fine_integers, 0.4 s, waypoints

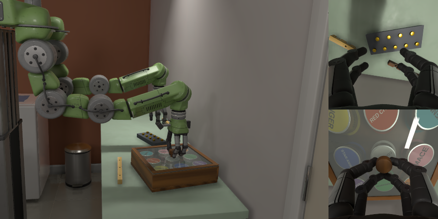R 596 -181 85, 1 1 -100, -18 98 1, 18, tips 19 -16 145, 18 18 145, -18 6 146, -18 -4 146. L 583 199 128, 0 0 -100, -19 98 0, 67, tips 19 41 147, 18 -41 147, -18 -41 147, -18 41 147. Base. Camera 292 -1314 515, 21 96 -21, 98 -20 4
59650,-18143,8523,-2804,31152,161,1786,1881,-1583,14506,1842,1803,14535,-1842,566,14567,-1842,-396,14571,58331,19882,12795,3055,-31242,-73,6680,1862,4136,14676,1842,-4144,14689,-1842,-4125,14651,-1842,4111,14659,0,0,0

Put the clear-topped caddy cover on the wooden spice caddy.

59454,-18103,8523,-2814,31171,174,2543,1881,-2027,14550,1842,2196,14576,-1842,976,14618,-1842,-719,14624,58440,19910,12806,3054,-31245,-66,6670,1861,4152,14676,1842,-4172,14698,-1842,-4178,14710,-1842,4172,14662,9,-48,0
